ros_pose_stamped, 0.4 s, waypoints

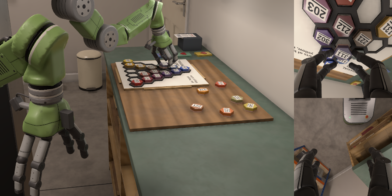R 392 -237 148, 0 0 -100, 0 100 0, 126, tips 18 -74 147, 18 74 147, -18 74 147, -18 -74 147. L 209 729 68, 13 32 -94, -92 38 0, 45, tips 18 30 147, 18 -31 146, -18 -24 146, -18 24 146. Base. Camera 811 -674 554, -41 82 -40, 89 45 2
right_pose: {position: {x: 0.3923, y: -0.2371, z: 0.1475}, orientation: {x: 0.000, y: -1.000, z: 0.000, w: 0.001}}
right_gripper: {position: 0.1261}
right_thumb: {thumb_x: 0.0184, thumb_y: -0.0738, thumb_z: 0.1467}
right_index: {index_x: 0.0184, index_y: 0.0736, index_z: 0.1467}
right_middle: {middle_x: -0.0184, middle_y: 0.0736, middle_z: 0.1467}
right_ring: {ring_x: -0.0184, ring_y: -0.0736, ring_z: 0.1467}
left_pose: {position: {x: 0.2091, y: 0.7286, z: 0.0679}, orientation: {x: -0.547, y: 0.819, z: 0.097, w: 0.146}}
left_gripper: {position: 0.0447}
left_thumb: {thumb_x: 0.0184, thumb_y: 0.0296, thumb_z: 0.1465}
left_index: {index_x: 0.0184, index_y: -0.0310, index_z: 0.1464}
left_middle: {middle_x: -0.0184, middle_y: -0.0243, middle_z: 0.1458}
left_ring: {ring_x: -0.0184, ring_y: 0.0240, ring_z: 0.1457}
base: {forward: 0.0000, left: 0.0000, turn_left: 0.000}

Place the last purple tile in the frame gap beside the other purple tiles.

right_pose: {position: {x: 0.3921, y: -0.2369, z: 0.1476}, orientation: {x: 0.000, y: -1.000, z: 0.001, w: 0.000}}
left_pose: {position: {x: 0.2091, y: 0.7290, z: 0.0648}, orientation: {x: -0.547, y: 0.819, z: 0.097, w: 0.145}}
left_gripper: {position: 0.0297}
left_thumb: {thumb_x: 0.0184, thumb_y: 0.0257, thumb_z: 0.1458}
left_index: {index_x: 0.0184, index_y: -0.0257, index_z: 0.1456}
left_ring: {ring_x: -0.0184, ring_y: 0.0239, ring_z: 0.1457}
